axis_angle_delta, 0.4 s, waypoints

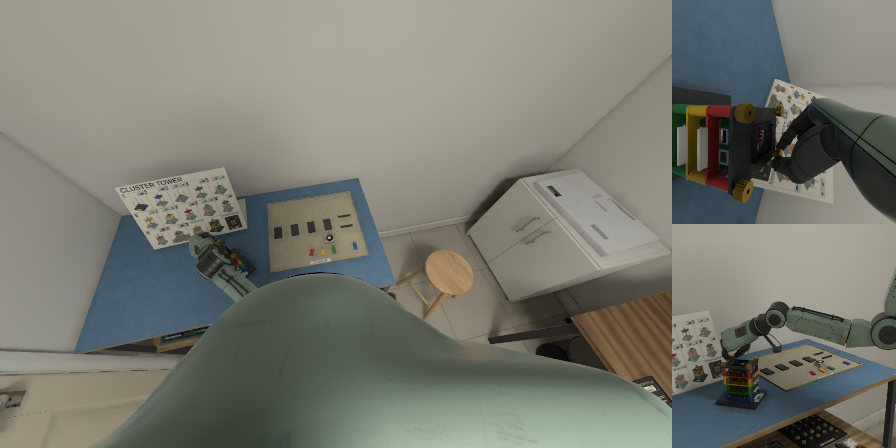R 590 358 157, 69 -20 -69, 29 96 1, 3, tips 21 40 148, 25 70 150, 8 54 75, -14 51 68. Base. Camera 98 -14 941, 52 -11 -85, -20 -98 0

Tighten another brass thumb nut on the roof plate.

position: -0.1 0.0 -0.1; rotation: -0.89 0.41 0.21 0.4; gripper: 0.3; thumb: 0.0 -0.1 0.0; index: 0.0 0.1 0.0; middle: 0.0 0.0 0.0; ring: 0.0 0.0 0.0
base: 0.0 0.0 0.0
